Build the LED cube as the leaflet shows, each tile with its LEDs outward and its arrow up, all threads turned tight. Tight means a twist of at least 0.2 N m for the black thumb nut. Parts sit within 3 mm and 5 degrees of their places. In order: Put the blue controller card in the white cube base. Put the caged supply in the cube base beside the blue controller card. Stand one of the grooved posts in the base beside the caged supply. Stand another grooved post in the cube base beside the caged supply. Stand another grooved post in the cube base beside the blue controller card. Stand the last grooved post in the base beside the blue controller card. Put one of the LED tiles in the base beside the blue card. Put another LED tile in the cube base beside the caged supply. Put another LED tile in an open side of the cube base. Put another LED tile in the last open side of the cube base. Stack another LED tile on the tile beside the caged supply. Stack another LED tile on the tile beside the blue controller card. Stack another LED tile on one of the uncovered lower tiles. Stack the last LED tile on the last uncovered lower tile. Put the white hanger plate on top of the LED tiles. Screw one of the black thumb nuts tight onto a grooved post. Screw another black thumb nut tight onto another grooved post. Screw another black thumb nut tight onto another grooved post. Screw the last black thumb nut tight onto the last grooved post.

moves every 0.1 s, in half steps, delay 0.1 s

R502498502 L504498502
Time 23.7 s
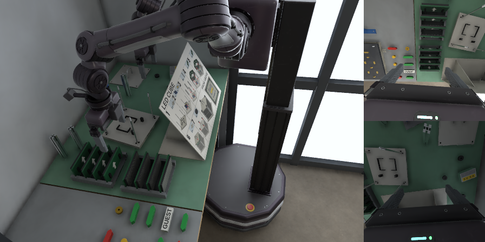C546 R452677501500600500529500596110e502560540 L437656390500600500529500596110e508559378

R504494502 L504494502
R504486500e496490498 L504484502e494488502
R504474500e496476496 L502472500e492474500
R502462502e496466496 L502460500e492464500
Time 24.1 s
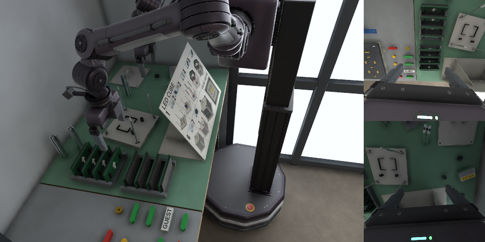C546 R452675501500600500529500596110e503558540 L437653390500600500529500596110e509558378

R502452502e500460498 L504452502e496458502
R502446502e502456500 L504446502e498454504
R504452502e500460498 L504450502e496458504
R504458502e498464498 L504456502e494462502
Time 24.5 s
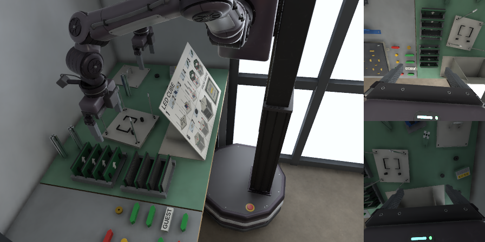C546 R452664502500600500529500596110e503549540 L437643390500600500529500596110e509549378

R502462500e496466496 L502462502e492464500
R502462500e496464496 L502462500e492462500
R502458502e498462498 L504458500e494460502
R504456502e498462498 L504456502e494460502
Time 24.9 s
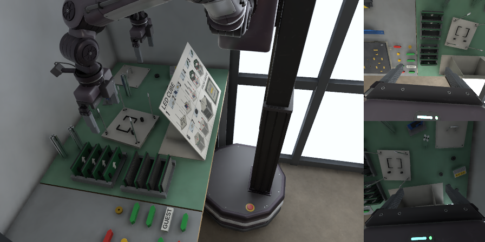C546 R452656501500600500529500596110e503540540 L437634390500600500529500596110e509540378

R504458502e496464498 L504458502e492462502
R504460502e496466496 L504460502e492462502
R502462502e496466496 L504462502e492464502
R502462500e496466496 L504460502e494462500
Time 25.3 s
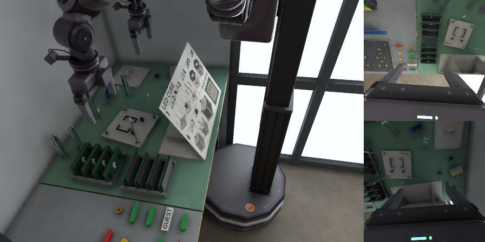C546 R452646502500600500529500596110e503531540 L437625390500600500529500596110e509531379

R502462500e494466496 L504462502e492462500
R504470502e492468496 L504470500e490464498
R504482502e492482496 L504482500e490478500
hold
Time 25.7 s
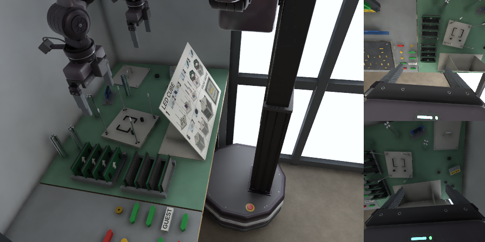C546 R452639501500600500529500596110e503523540 L437618390500600500529500596110e509522378

hold
L502496502
hold
hold
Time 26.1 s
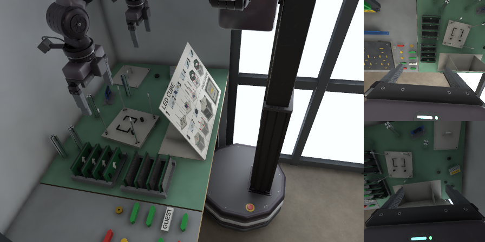C546 R452639501500600500529500596110e502522540 L437618390500600500529500596110e508521378

R504498502 B499501500
B497506500
B493514500
B489522500
B485528500
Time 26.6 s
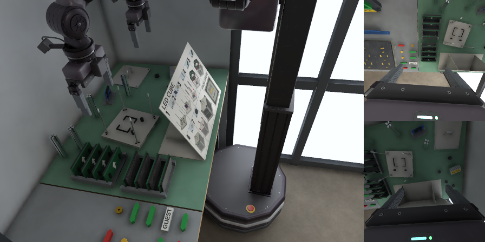C546 R452639500500600500529500596110e503522537 L438618388500600500529500596110e509521375

B481534500
B478540499
B476545499
B475548499
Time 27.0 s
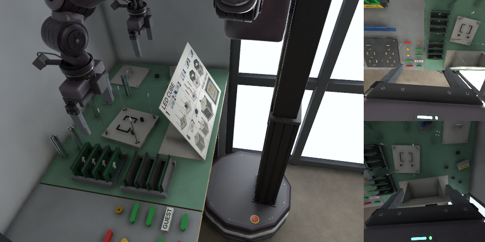C546 R455639485500600500529500596110e506522520 L441618373500600500529500596110e513521358

B474550500
B473551500
B472551499
B473550499
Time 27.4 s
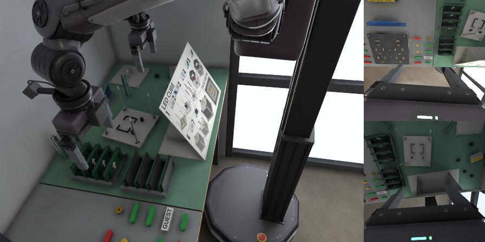C546 R460639457500600500529500596110e511522496 L445618346500600500529500596110e517521334

B474549500
B475546500
B478541499
B481536499
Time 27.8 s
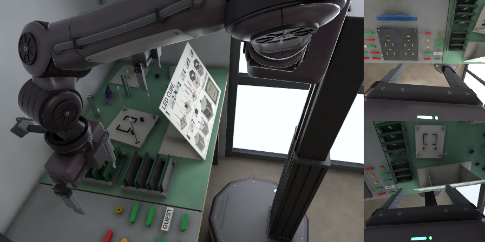C546 R465639433500600500529500596110e516522472 L450618321500600500529500596110e521521310

B484530500
B487523500
B492516500
B496509500
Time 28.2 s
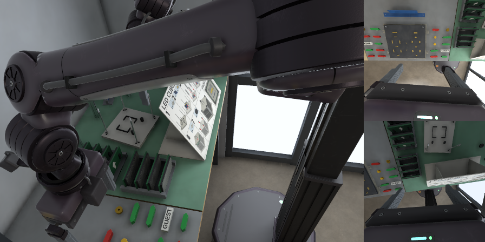C546 R468639418500600500530500596110e519522457 L453618306500600500530500596110e524521295

hold
hold
hold
hold
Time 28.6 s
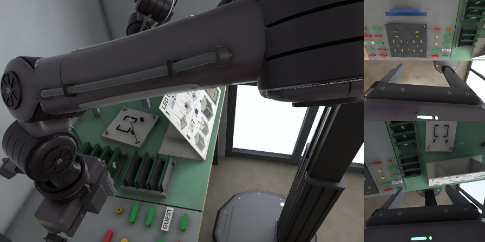C546 R468639416500600500530500596110e519522455 L453618304500600500530500596110e524521292

hold
R514500506500502500460
R526506520500506500460
R543512543500514500460
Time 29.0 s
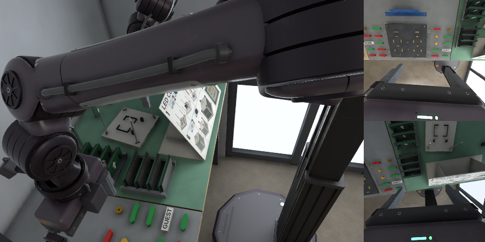C546 R469639416500600500530500595110e520522455 L453618304500600500530500596110e525521292

R561516561500520500500
R579520575500524502460
R591524585500528500460
R595526587500528500470e525506588
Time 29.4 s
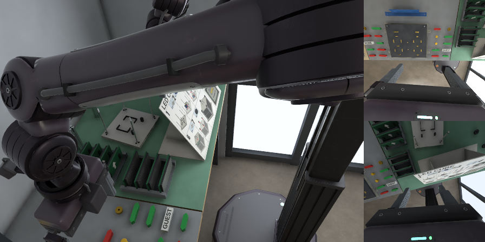C546 R482643428500600500543500590070e523519466 L453618304500600500530500596110e525521292

R595528585500528500500e525532616
R595536583500530500500e526560634
R591548581500530500500e530584634
R585564573500528500500e534606622
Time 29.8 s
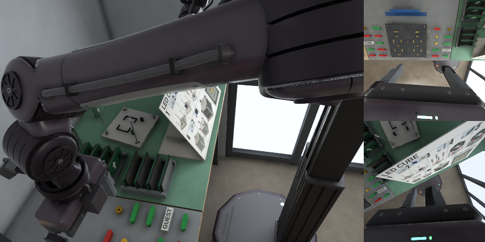C546 R502650447500600500563501578040e530525491 L454618304500600500530500596110e525521292

R581578563502528500500e541622609
R573592551502528500500e543634587
R563604539502524500500e547638567
R556612531502522500500e553634549
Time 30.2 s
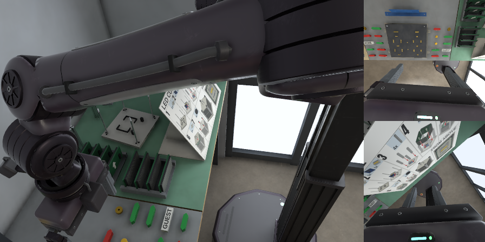C546 R520667461499600500578501562040e540552516 L453618305500600500530500596110e524521292

R550616525500522500500e560622533
R548618523500522500500e558606519
R550620523500522500500
R548620523500522500500
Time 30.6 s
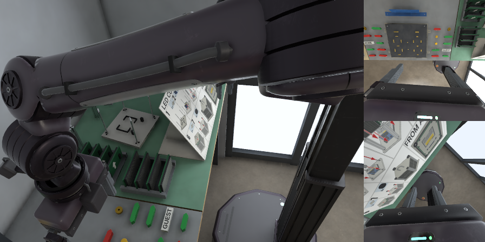C546 R529690467500600500587500550040e552579524 L453618304500600500530500596110e524521292

R546618519498520502500
R550616515498520502500
R556614511500522502500
R564610503500524502500
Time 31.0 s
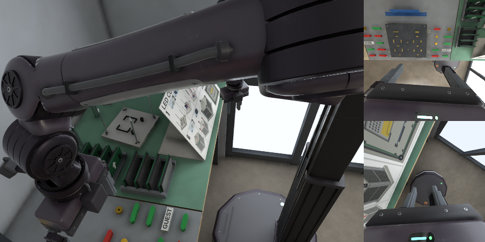C546 R542720472501600501594499533040e554593521 L453618304500600500530500596110e524521292

R570606495498524502500
R578598487498524502500
R586592479498526500500
R592586471500526500500
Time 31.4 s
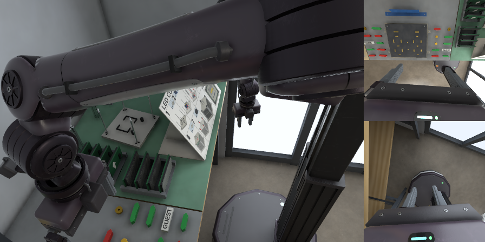C546 R557744471500600501599500515040e556610514 L454618304500600500530500596110e524521292

R594580467500524502500
R598576463500524502500
R598574463500526500500
R598574463500526500500
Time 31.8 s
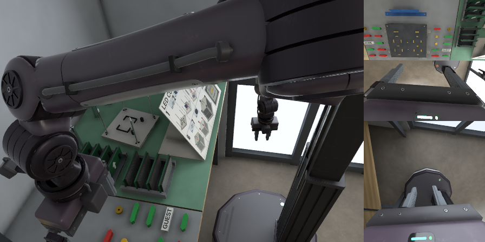C546 R578763464500600501600500496040e565627501 L454618304500600500530500596110e524521292

R596572465500524502500
R586564467500522502500
R570554475500518500500
R548538485500512500500
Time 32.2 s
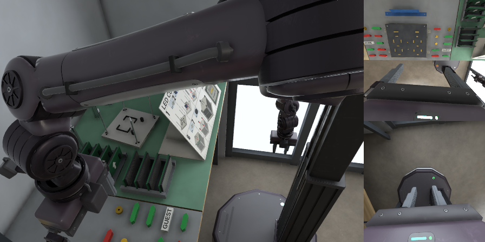C546 R599779456500600500597500477040e579640481 L454618304500600500530500596110e524521292

R530522492500508500500
R514510500
hold
hold
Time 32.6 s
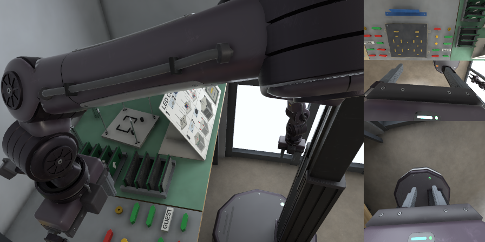C546 R606785453500600500595500470040e587643467 L454618304500600500530500596110e524521292

hold
hold
hold
hold
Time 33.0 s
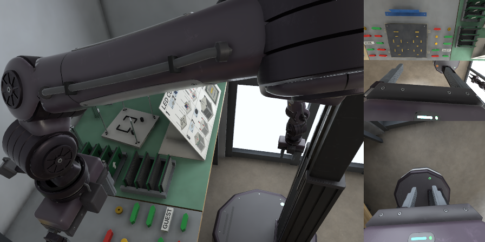C546 R606785454500600500596500470040e587643467 L453618304500600500530500596110e524521292

R502502502
hold
R502500500
hold
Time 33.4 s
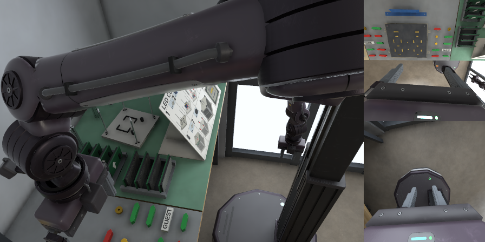C546 R606785454500600500596500470040e588643467 L453618304500600500530500596110e524521292

hold
B501499498
B503498491
B506497482
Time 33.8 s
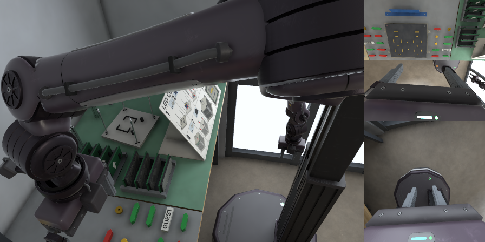C546 R606785454500600500595500470040e588643467 L453618304500600500530500595110e524521293

B510495473
B513492465
B515490457
B518489449
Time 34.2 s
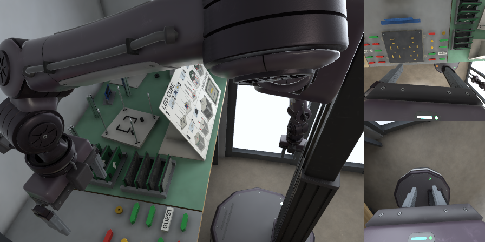C546 R608785455500600500593500463040e590643469 L444618318500600500537500593110e513521301

B520488442
B522486436
B523485431
B525484426
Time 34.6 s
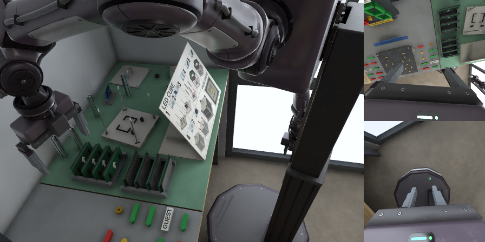C546 R611785457500600500585500447040e597643474 L426618351500600500553500585110e491521322

B526483423
B527482421
B527482421
B527482421
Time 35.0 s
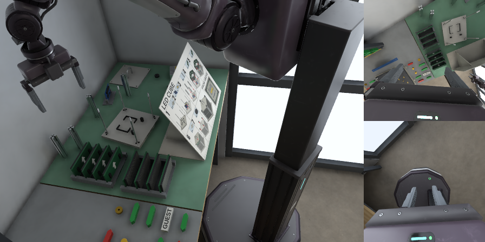C546 R616785458501600500570500429040e606643478 L411618399501600500571500570110e468521355

B526482422
B526483424
B525484427
B523485431
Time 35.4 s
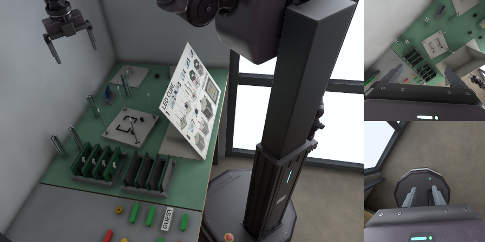C546 R622785458500600500551500414040e617643480 L409618450500600500586500551110e453521394

B521486437
B520488443
B517490450
B514491458
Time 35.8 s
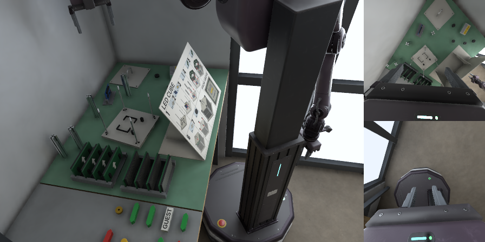C546 R627785457500600500533500406040e626643480 L416618492500600500594500533110e448521428

B512492466
B509495475
B506497484
B503499492
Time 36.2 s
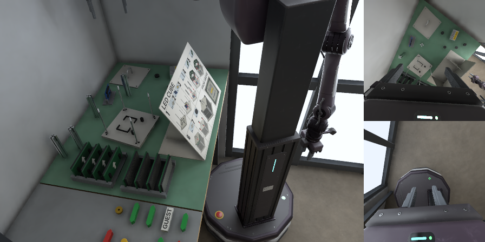C546 R629785456500600500522500403040e631643479 L424618514500600500597500522110e448521446

hold
hold
R501500498
hold
